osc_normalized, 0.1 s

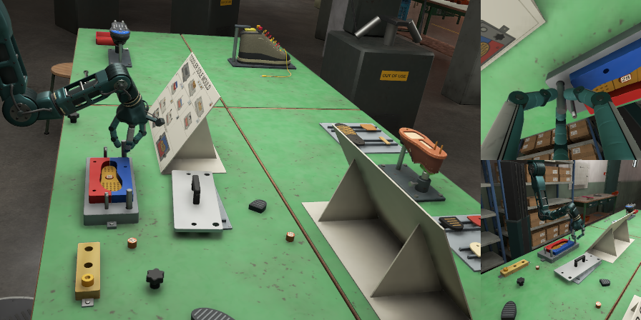R 417 -93 85, -10 13 -99, -99 -7 9, 20, tips 0 -15 150, 12 7 149, -23 13 153. Base. Camera -257 -1307 746, 62 65 -44, 75 -65 11

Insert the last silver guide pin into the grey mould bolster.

[0.000, 0.005, 0.025, -0.045, -0.033, 0.000, 0.61, 0.000, 0.000, 0.000, 0.000, 0.000, 0.000, 0.009, -0.001, -0.002, 0.000, 0.000, 0.000]
